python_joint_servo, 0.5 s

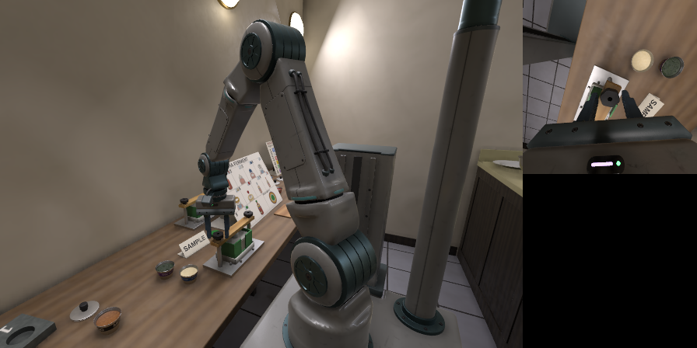R joints 109 18 0 123 0 39 -142, -78 -383 132, 0 -1 -100, 53 -85 0, 43. Torso joints 564. Base. Camera 435 87 516, -82 -50 -27, -51 86 -1
arm.servo_j([1.910, 0.320, -0.007, 2.140, 0.000, 0.675, -2.479])
arm.gripper.move(0.043)
torso.move(0.564)
base.move(0.000, 0.000, 0.000)

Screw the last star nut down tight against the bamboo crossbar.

arm.servo_j([1.888, 0.323, -0.031, 2.139, 0.008, 0.677, -2.393])
arm.gripper.move(0.022)
